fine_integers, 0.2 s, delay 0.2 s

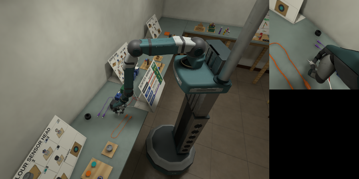R 538 32 57, -14 21 -97, 94 -28 -20, 0, tips 18 34 106, 19 53 108, 6 45 63. Base. Camera 430 766 1043, -2 -72 -70, -100 3 0
53768,3168,5733,-23219,-17105,-208,10,1844,3396,10639,1900,5325,10845,624,4487,6263,0,0,0

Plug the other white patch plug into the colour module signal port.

50154,-7463,10040,-24797,-11991,277,0,2030,5029,9570,2449,3128,9021,622,4488,6299,13,0,5
